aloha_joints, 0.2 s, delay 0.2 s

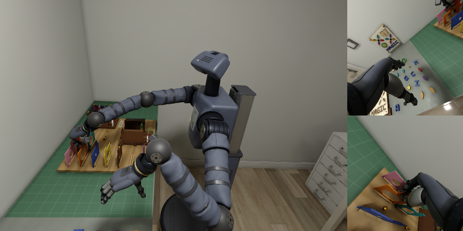R joints 88 -14 -94 36 49 -75 50, 715 44 134, 4 -34 -94, 100 2 4, 0, tips 15 40 124, 23 53 125, 6 53 125, -10 40 64, -21 40 57. L joints 6 62 36 121 70 -103 13, 407 455 245, 0 0 -100, -100 0 0, 96, tips 15 12 123, 21 -106 124, 4 -106 125, -13 -107 122, -28 -104 102. Torso joints 654. Base. Camera 306 902 784, -7 -88 -46, -100 4 7
[0.103, 1.074, 0.621, 2.119, 1.216, -1.801, 0.230, 1.00, 0.015, 0.012, 0.123, 0.021, -0.106, 0.124, 0.004, -0.106, 0.125, -0.013, -0.107, 0.122, -0.028, -0.104, 0.102, 1.531, -0.236, -1.643, 0.627, 0.854, -1.304, 0.866, 0.00, 0.015, 0.040, 0.124, 0.023, 0.053, 0.125, 0.006, 0.053, 0.125, -0.010, 0.040, 0.064, -0.021, 0.040, 0.057, 0.654, 0.000, 0.000, 0.000]

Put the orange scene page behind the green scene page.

[0.103, 1.074, 0.621, 2.120, 1.216, -1.801, 0.230, 1.00, 0.015, 0.012, 0.123, 0.021, -0.106, 0.124, 0.004, -0.106, 0.125, -0.013, -0.107, 0.122, -0.028, -0.104, 0.102, 1.633, -0.115, -1.581, 0.869, 0.877, -1.462, 0.885, 0.00, 0.017, 0.055, 0.118, 0.022, 0.045, 0.122, 0.005, 0.045, 0.121, -0.010, 0.040, 0.059, -0.021, 0.041, 0.054, 0.654, 0.000, 0.000, 0.000]
